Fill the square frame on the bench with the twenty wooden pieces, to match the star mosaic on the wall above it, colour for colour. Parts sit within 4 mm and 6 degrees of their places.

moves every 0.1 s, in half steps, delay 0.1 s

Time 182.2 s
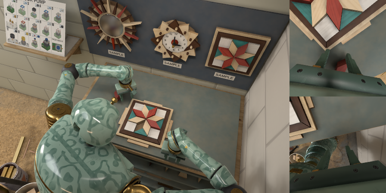C553 R532765351499600500595501469047e573701292 L469769451500600500406499465050e398719452

L438512565501504502500
L446524554500504500500
L462526538
L476520523
L492510509
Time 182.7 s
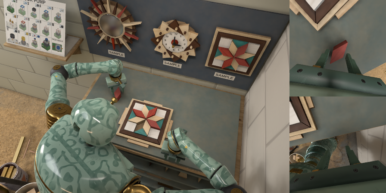C553 R532765351499600500595500469047e573701292 L457774464499600499405499467050e387720450

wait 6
L499500498
hold
hold
hold
L500508500500502500500
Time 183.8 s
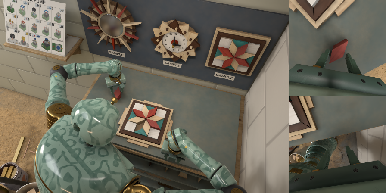C553 R532765351499600500595500469047e573701292 L457774464499600500405499467050e387720450

L500516500
L500514500
hold
hold
L499500498503500501460
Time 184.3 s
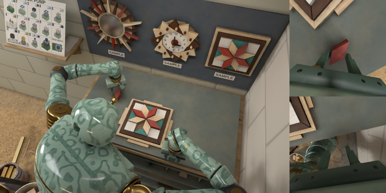C553 R532765351499600500595500469047e573701292 L457777464499600500405499468050e387721450

L497500499503500501460
L498500501500500500460
L500500500500500500490
L500498500500500500490
L501490497500500500490
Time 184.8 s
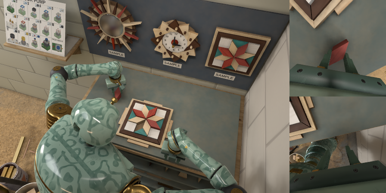C553 R532765351499600500595500469047e573701292 L457777464499600500405499468037e387721450

L503478494500502500500
L510456481500506500500
L519440466500510500500
L531436445500516500500
L542444429498522501500
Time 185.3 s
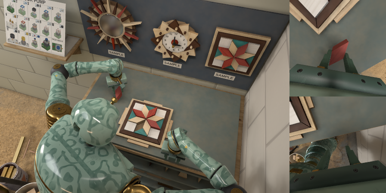C553 R532765351499600499595500469047e573701292 L462764455499600501403500477037e390717451

L550462418498526501500
L551482413498526501500
L553492412500526500500
L553496412499528498500
L552500410499528498500
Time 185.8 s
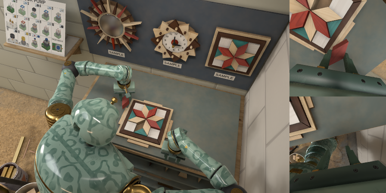C553 R532765351499600499595500469047e573701292 L476760433499600500400499502037e407715453

L554500409499528498500
L553498412500528500500
L552498414498526501500
L544504424498522501500
L536508438499518498500
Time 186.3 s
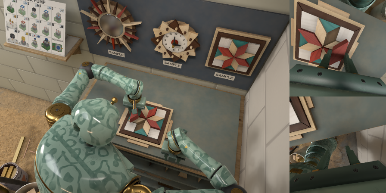C553 R532765351499600499595500469047e573701292 L490761411498600500403498525037e430715450

L525512456499514498500
L515514473499508498500
L506510487499504498500
hold
hold
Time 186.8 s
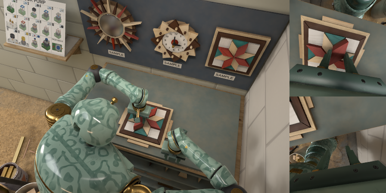C553 R532765351499600500595500469047e573701292 L493763406500600500405500530037e436717448

hold
hold
hold
L498500501
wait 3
L500500500
L500504500
L499514498e501518497
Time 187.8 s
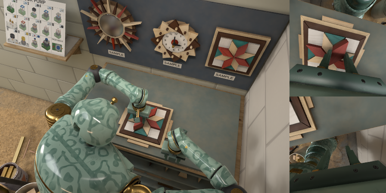C553 R532765351499600500595500469047e573701292 L493764406500600500405500530037e436718448

L500522500e500526496
L501520502
L503512505
L502508503
L500508500
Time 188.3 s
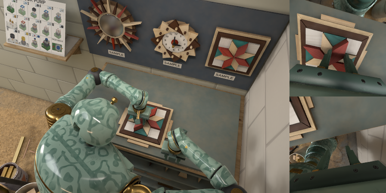C553 R532765351499600500595500469047e573701292 L493768407499600500405499530037e435722448

L497508499
L497506499
L499508498
L499512498
L499516498
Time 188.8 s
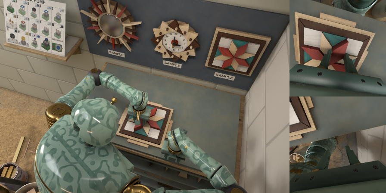C553 R532765351499600500595500469047e573701292 L493771407499600500405499530037e435724447

L499518498
L499514498
hold
hold
L500500500
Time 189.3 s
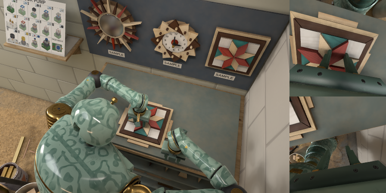C553 R532765351499600500595500469047e573701292 L493774406499600500405499530037e435726447

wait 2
R500500500500500500540 L499500498501500502510
R500500500500500500540
R499500498500500500540
R499498498502500499523
L498498501
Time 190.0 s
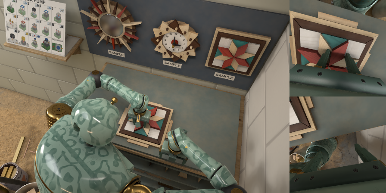C553 R532766351500600500595500469110e573701291 L493774406499600501405498530047e435726447

hold
hold
L500490500
L499478498
L499458498
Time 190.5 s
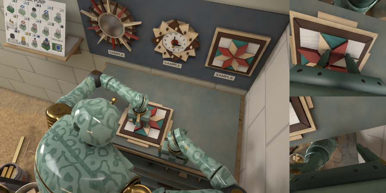C553 R532765351500600500595500469110e573701291 L493773407499600501405499530047e435724447

L499442498
L500434500
L500436500500500500540
L499452498500500500540
L499470498500502500540
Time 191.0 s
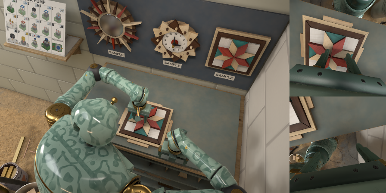C553 R532765351500600500595500469110e573701291 L493758406499600500405499530081e436712448

L500486500500502500522
hold
hold
hold
hold
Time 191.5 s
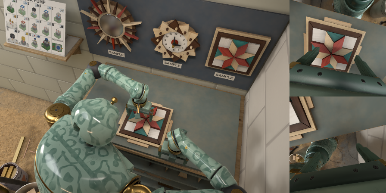C553 R532765351500600500595500469110e573701291 L493755406499600500405499531109e437710448

hold
hold
hold
hold
hold
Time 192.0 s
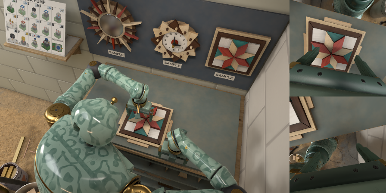C553 R532765351500600500595500469110e573701291 L493755406499600500405499531109e437710448

done
